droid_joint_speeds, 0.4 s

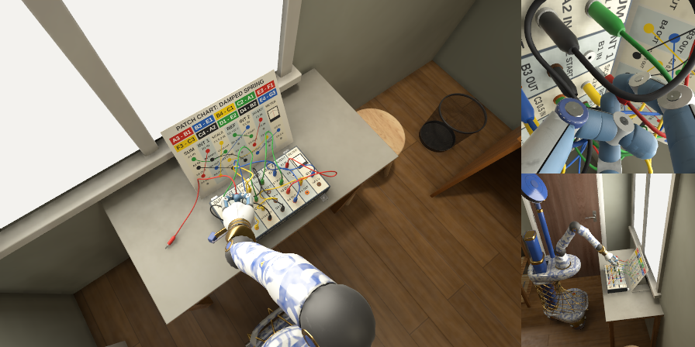R joints 20 29 22 124 -122 31 137, 591 -94 98, 63 -33 -70, 62 -31 72, 18, tips 0 28 102, 10 7 147, -8 7 146. Torso joints 460. Base. Camera 332 14 995, 30 -22 -93, -58 -82 1

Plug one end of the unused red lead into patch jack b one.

[-0.01, 0.06, 0.02, 0.00, -0.05, 0.06, 0.06, 0.84, 0.000, 0.000, 0.000, 0.000, 0.000, 0.000, 0.000, 0.000, 0.000, 0.000, 0.000, 0.000, 0.000]
